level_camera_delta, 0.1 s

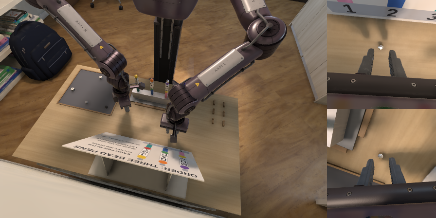R -149 673 402, 0 100 0, 30 0 -95, 28. L 76 673 273, 0 100 0, -97 0 22, 28. Base. Camera 786, 5 86 50, 100 -5 0

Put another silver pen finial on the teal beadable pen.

R500505501 L500500500 B500500500
